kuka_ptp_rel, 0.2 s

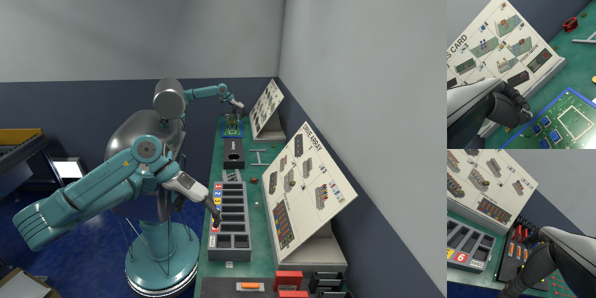R joints 85 119 -22 134 106 -88 47, 339 -419 241, 0 0 -100, 94 -35 0, 96, tips 15 -12 123, 21 106 124, 4 106 125. L joints 96 103 -70 96 98 -61 -7, 468 580 93, 0 0 -100, -100 0 0, 3, tips 15 -38 125, 24 -55 125, 6 -57 125. Torso joints 135. Base. Camera 440 -841 701, -5 86 -52, 100 4 -3

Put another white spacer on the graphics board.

R: PTP_REL {A1 0.05, A2 0.02, A3 -0.08, A4 -0.01, A5 -0.01, A6 0.02, A7 -0.04}
L: PTP_REL {A1 -0.13, A2 -0.34, A3 -0.05, A4 -6.87, A5 3.59, A6 -0.75, A7 -7.14}
L: GRIP(0.0)
